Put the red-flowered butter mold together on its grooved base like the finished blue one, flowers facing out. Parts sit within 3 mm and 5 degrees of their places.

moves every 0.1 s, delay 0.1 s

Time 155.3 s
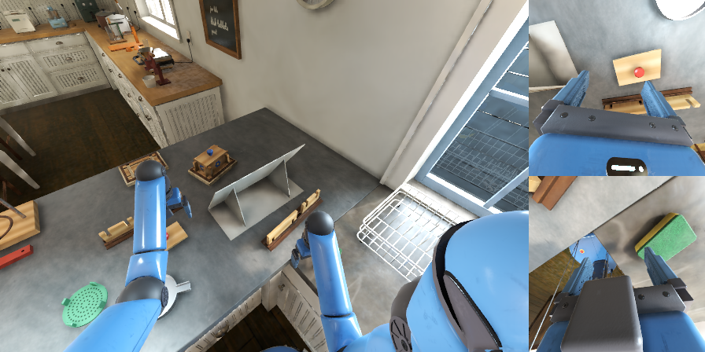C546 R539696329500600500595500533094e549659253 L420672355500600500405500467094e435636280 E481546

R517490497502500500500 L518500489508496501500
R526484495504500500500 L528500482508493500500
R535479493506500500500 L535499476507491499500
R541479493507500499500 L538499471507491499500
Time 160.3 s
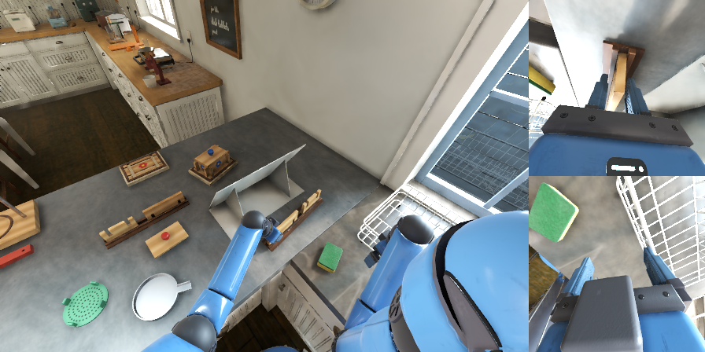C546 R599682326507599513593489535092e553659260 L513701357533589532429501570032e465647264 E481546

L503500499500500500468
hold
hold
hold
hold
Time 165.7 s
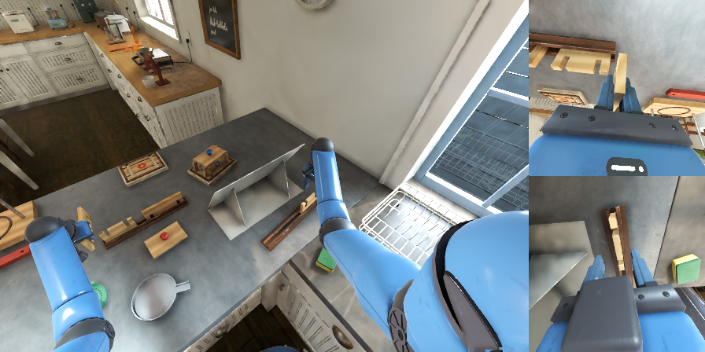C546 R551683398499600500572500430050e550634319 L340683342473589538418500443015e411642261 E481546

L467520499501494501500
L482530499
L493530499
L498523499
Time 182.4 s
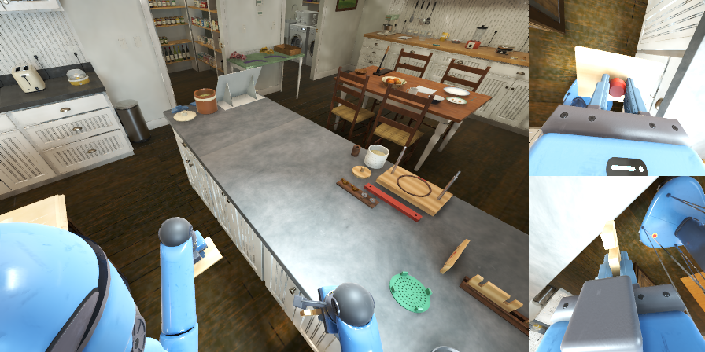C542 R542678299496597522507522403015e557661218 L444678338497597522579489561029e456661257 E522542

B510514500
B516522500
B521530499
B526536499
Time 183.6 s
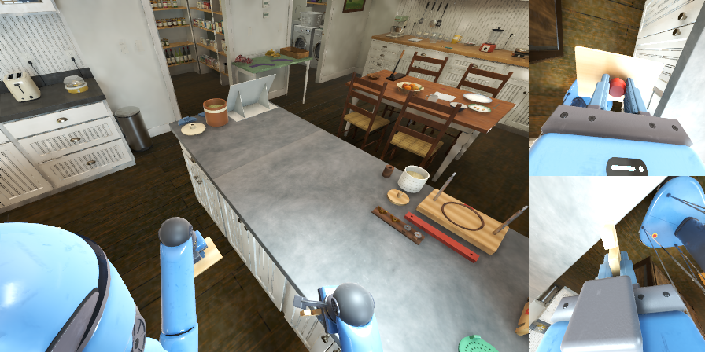C542 R542678299496597522507522403015e559661214 L444678338497597522579489561029e459661254 E522542

B535549499
B532545499
B528539499
B524533499
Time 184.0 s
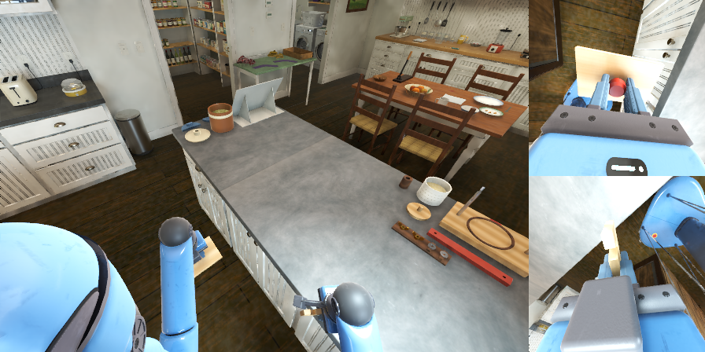C542 R542678298496598522507522403015e559661215 L444678338497597522579489561029e458661254 E522542

B519527500
B514520500
B508512500
hold
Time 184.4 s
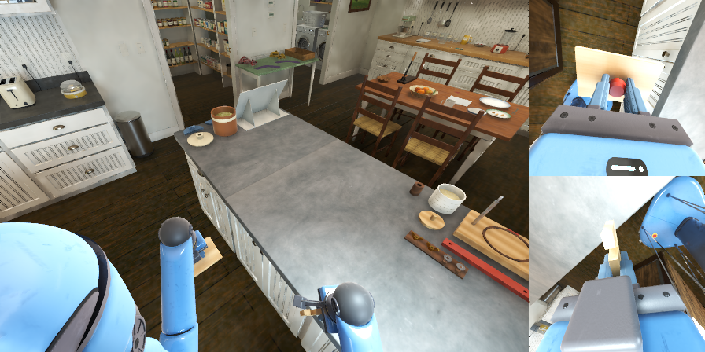C542 R542678298496598522507522403015e558661216 L444678338497597522579489561029e457661255 E522542

B501502500
B503504500
B505507500
B506510500
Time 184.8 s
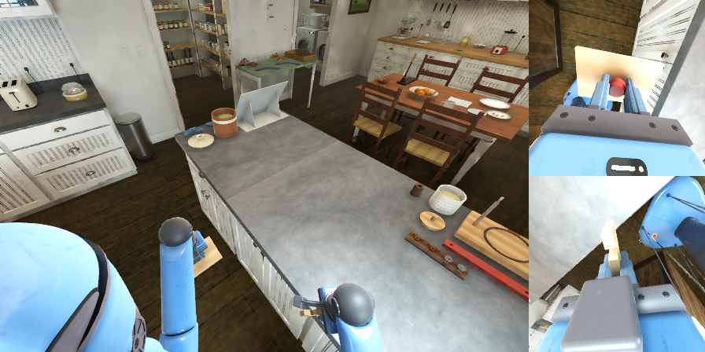C542 R541678299496597522507523403015e556661219 L444677339496597523579489561029e456661258 E522542

B508513500
B511516500
B512519500
B513522500
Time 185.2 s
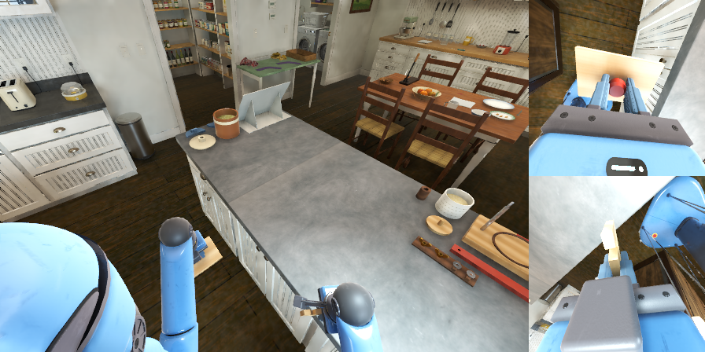C542 R542678299496597522507522403015e558661216 L444678338497597522579489561029e457661256 E522542

B515524500
B517526500
B518529500
B520532500
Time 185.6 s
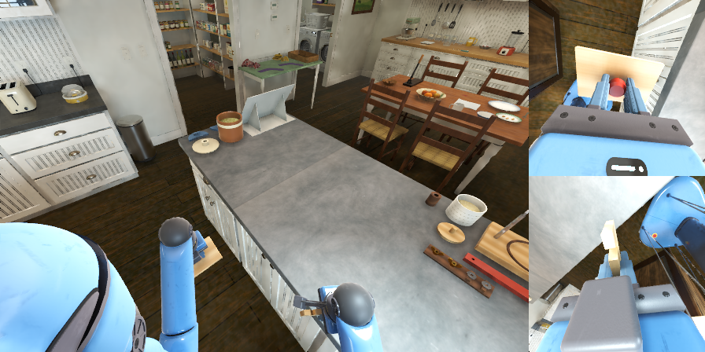C542 R542678299496597522507523403015e557661217 L444678339497597523579489561029e457661256 E522542

B522535500
B523537500
B524539500
B526541500
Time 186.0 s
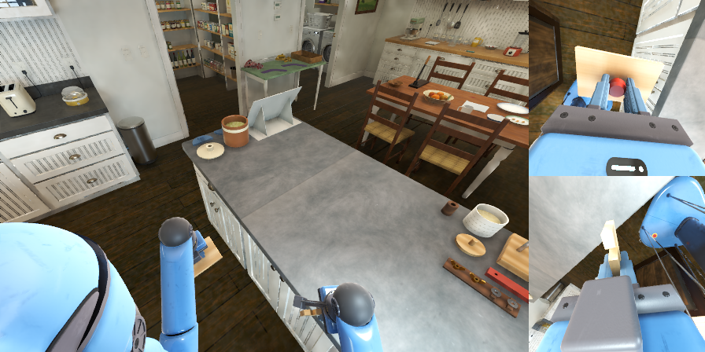C542 R542678299496597522507522403015e558661216 L444678338497597522579489561029e458661255 E522542

B527543500
B528545500
B530547500
B532550500
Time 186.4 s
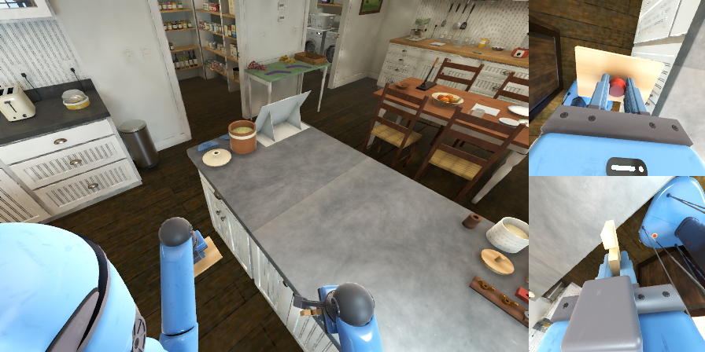C542 R542678299496597522507522403015e558661215 L444678338497597522579489561029e458661255 E522542

B532552500
B533553500
B534554500
B535555500
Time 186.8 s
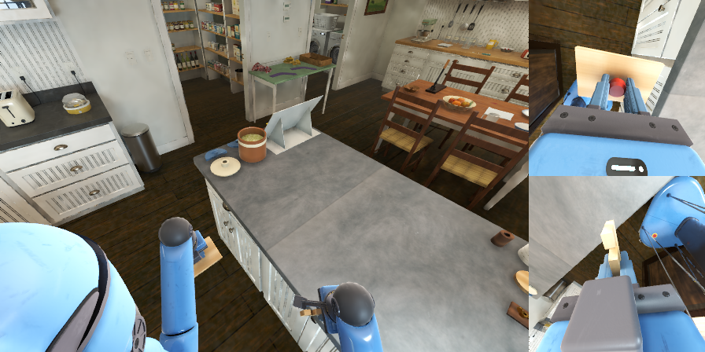C542 R542678299496597522507522403015e559661215 L444678338497597522579489561029e459661254 E522542

B536557500
B537558500
B537560500
B537561500
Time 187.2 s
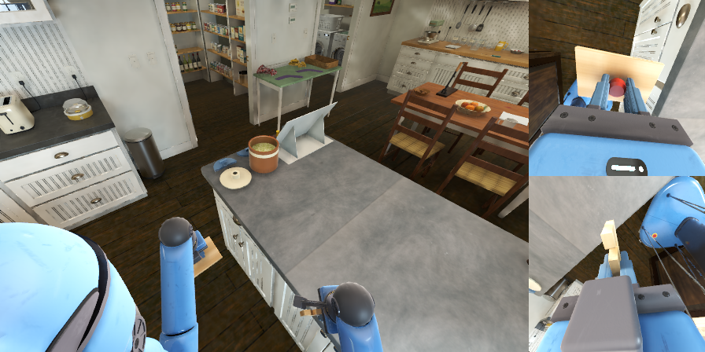C542 R542678299496597522507522403015e559661215 L444678338497597522579489561029e458661254 E522542

B538561500
B539561500
B540562500
B540563500
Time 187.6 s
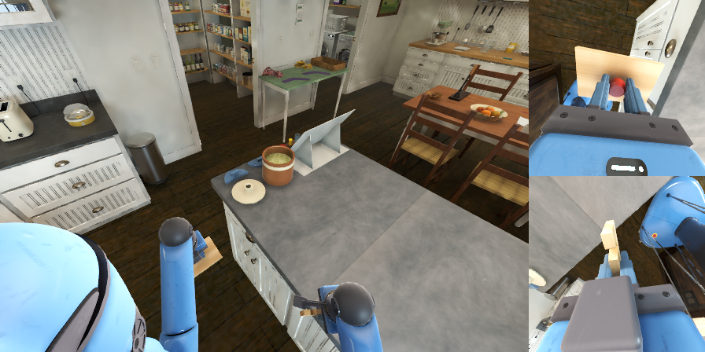C542 R542678299496597522507522403015e559661215 L444678338497597522579489561029e459661254 E522542

B539564500
B539564500
B540563500
B540563500
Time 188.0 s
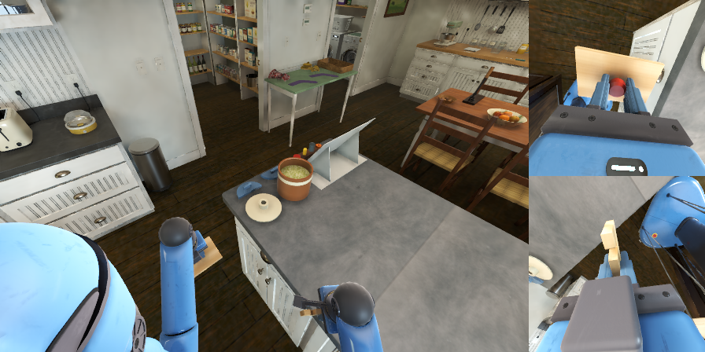C542 R542678299496597522507522403015e559661214 L444678338497597522579489561029e459661253 E522542

B539563500
B539563500
B539562500
B539562500
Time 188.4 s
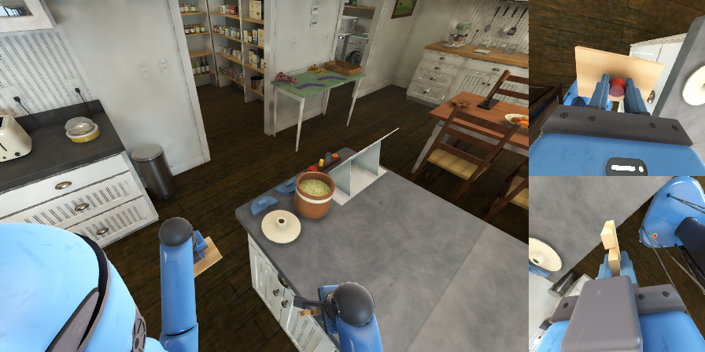C542 R542678299496597522507522403015e559661214 L444678338497597522579489561029e459661254 E522542

B538561500
B538560500
B537559500
B536558500
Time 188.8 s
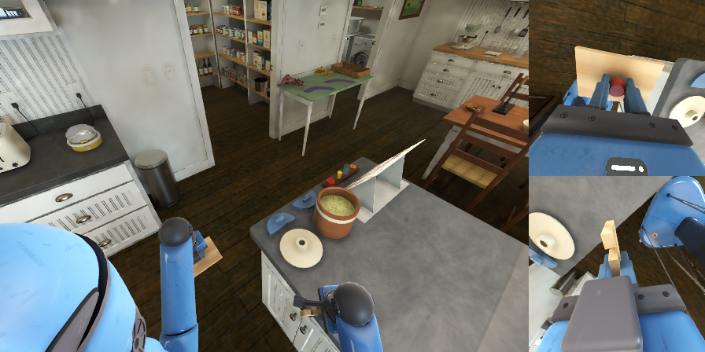C542 R542678299496597522507522403015e559661214 L444678338497597522579489561029e459661253 E522542

B535557500
B535555501
B534554500
B533552500
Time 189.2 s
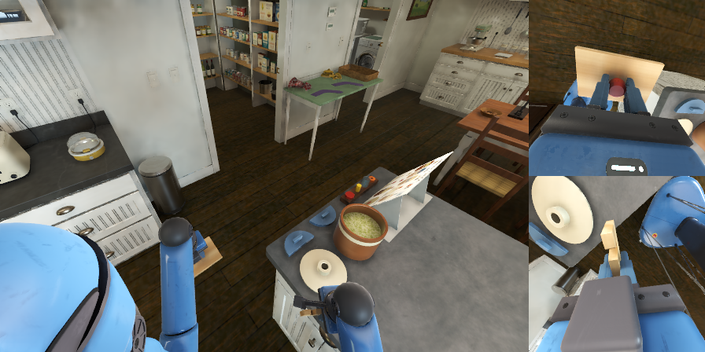C542 R542678299496597522507522403015e559661215 L444678338497597522579489561029e459661254 E522542

B532551500
B531549500
B529547500
B528545500
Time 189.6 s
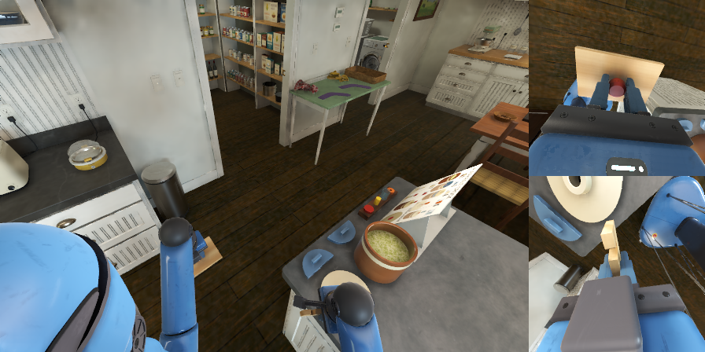C542 R542678298496597522507522403015e559661215 L444678338497597522579489561029e458661254 E522542

B527543500
B526541500
B524538500
B522536500
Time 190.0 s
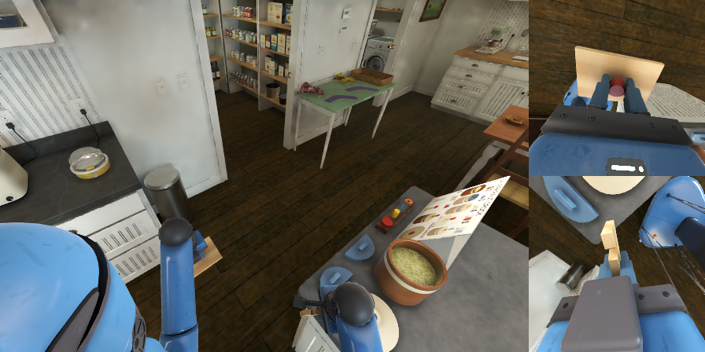C542 R542678299496597522507522403015e558661215 L444678338497597522579489561029e458661255 E522542

B521534500
B520531500
B518528500
B516526500
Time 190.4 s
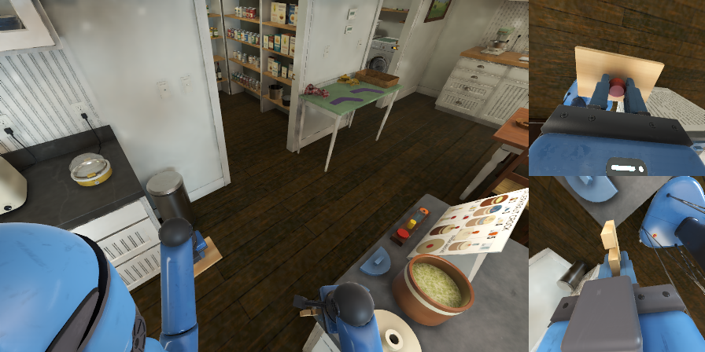C542 R542678299496597522507522403015e558661216 L444678338497597522579489561029e458661255 E522542

B515524500
B513521500
B511518500
B509515500
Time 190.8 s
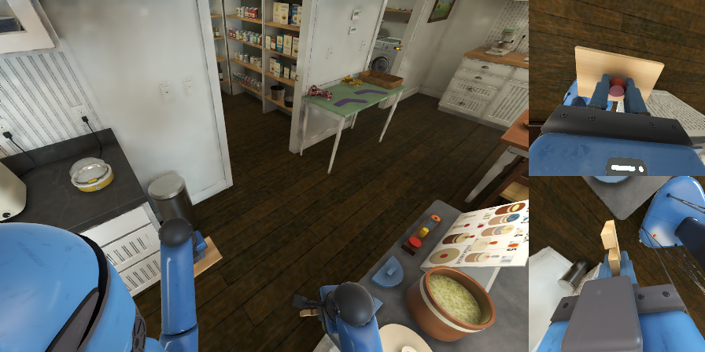C542 R542678298496597522507522403015e558661216 L444678338497597522579489561029e457661255 E522542

B508512500
B506509500
B504507500
B502504500
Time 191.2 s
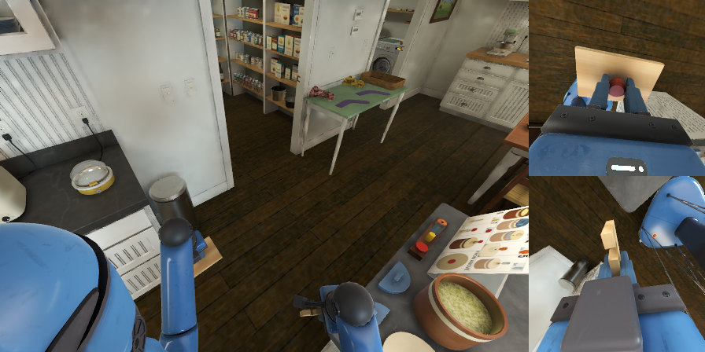C542 R542678298496597522507522403015e557661217 L444678338497597522579489561029e457661256 E522542

B501502499
B502504496
B504509490
B507514483
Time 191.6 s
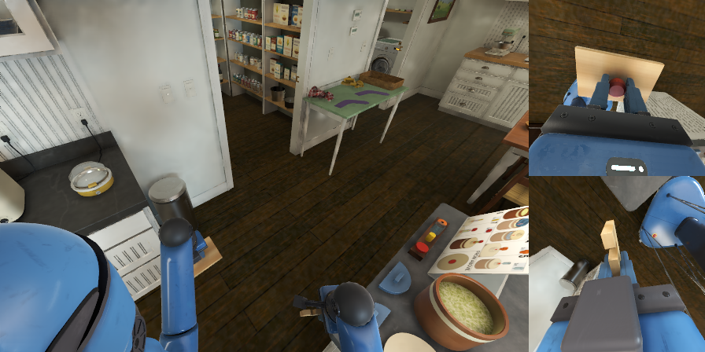C542 R542678299496597522507523403015e556661218 L444678339497597523579489561029e456661257 E522542

B509519477
B512524471
B515529465
B517534459
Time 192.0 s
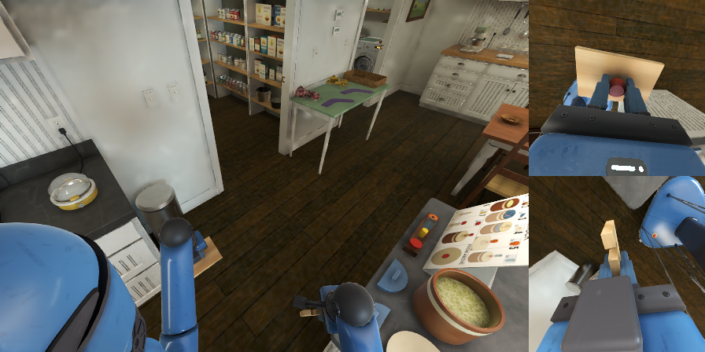C542 R542678299496597522507522403015e558661217 L444678338497597523579489561029e457661255 E522542

B519538454
B521541449
B523545444
B526549440
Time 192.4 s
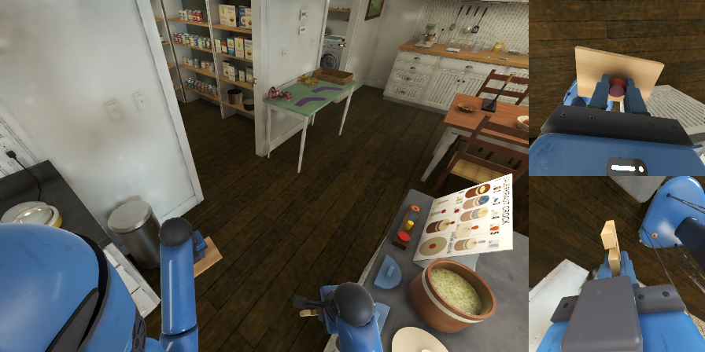C542 R542678299496597522507523403015e558661218 L444678339497597523579489561029e457661255 E522542

B528552436
B529554432
B531557429
B532559427
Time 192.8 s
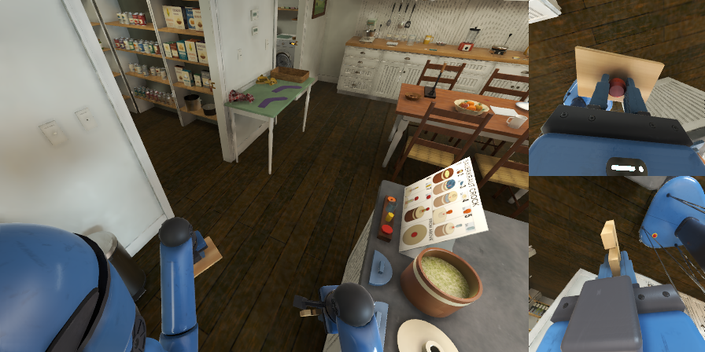C542 R542678299496597522507522403015e559661217 L444678338497597522579489561029e458661253 E522542

B533560425
B534561423
B535563421
B534563421
